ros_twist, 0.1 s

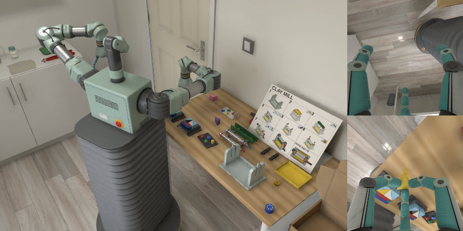R 531 -36 86, 0 0 -100, -5 -100 0, 16, tips 0 -17 132, 13 8 132, -13 7 132. L 277 359 303, 0 0 -100, 0 -100 0, 142, tips 0 82 147, 71 -41 147, -71 -41 147. Base. Camera -839 -939 1187, 64 47 -60, 57 -82 -4

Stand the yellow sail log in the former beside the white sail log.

right_twist: {linear: {x: -0.182, y: -0.137, z: 0.008}, angular: {x: 0.00, y: 0.00, z: -1.31}}
right_gripper: {position: 0.001}
right_thumb: {thumb_x: 0.000, thumb_y: 0.000, thumb_z: 0.000}
right_index: {index_x: 0.000, index_y: 0.000, index_z: 0.000}
right_middle: {middle_x: 0.000, middle_y: 0.000, middle_z: 0.000}
left_twist: {linear: {x: 0.000, y: 0.000, z: 0.000}, angular: {x: 0.00, y: 0.00, z: 0.00}}
left_gripper: {position: 0.142}
left_thumb: {thumb_x: 0.000, thumb_y: 0.000, thumb_z: 0.000}
left_index: {index_x: 0.000, index_y: 0.000, index_z: 0.000}
left_middle: {middle_x: 0.000, middle_y: 0.000, middle_z: 0.000}
cmd_vel: {linear: {x: 0.000, y: 0.000}, angular: {z: 0.00}}
